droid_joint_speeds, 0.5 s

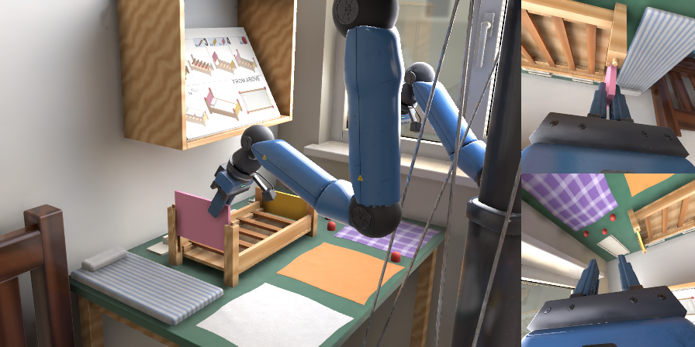R joints -14 -1 137 -2 -103 3, 471 -128 1056, 54 10 -84, -17 98 0, 36. L joints 22 -15 125 -4 -79 8, 419 369 929, 46 27 -85, -51 86 -1, 12. Torso joints 738. Base. Camera -739 779 1399, 87 -39 -29, -41 -91 2

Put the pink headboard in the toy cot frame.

[0.00, 0.00, 0.00, 0.00, 0.00, 0.00, 0.61, 0.00, -0.01, -0.07, 0.00, 0.08, 0.01, 1.00, 0.000, 0.000, 0.000, 0.000]
